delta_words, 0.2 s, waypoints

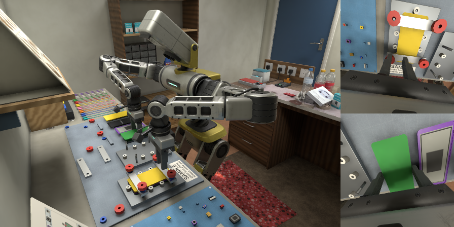R -188 529 960, 0 100 0, -51 0 86, 73. L -44 460 602, -1 100 -1, -44 0 90, 27. Base. Camera 1425, -1 42 91, 100 3 0

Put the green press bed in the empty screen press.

R right 8 up 37 near 25 close 6 L right 0 B500500500
